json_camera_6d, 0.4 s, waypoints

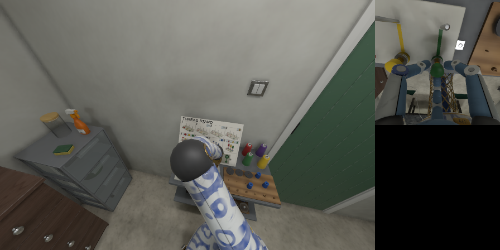R 133 319 748, 1 76 64, 81 37 -45, 32, tips 0 -25 146, 19 12 146, -22 12 146. Base. Camera 786, 0 -76 -65
{"arm": {"position": [0.133, 0.319, 0.748], "rotation": [0.587, -0.526, 0.616, 0.810, 0.373, -0.453], "gripper": 0.032, "thumb": [0.000, -0.025, 0.146], "index": [0.019, 0.012, 0.146], "middle": [-0.022, 0.012, 0.146]}, "base": [0.000, 0.000, 0.000]}

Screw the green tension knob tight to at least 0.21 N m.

{"arm": {"position": [0.132, 0.319, 0.747], "rotation": [-0.218, -0.626, 0.748, 0.976, -0.144, 0.163], "gripper": 0.034, "thumb": [0.000, -0.024, 0.146], "index": [0.021, 0.013, 0.147], "middle": [-0.022, 0.013, 0.147]}, "base": [0.000, 0.000, 0.000]}
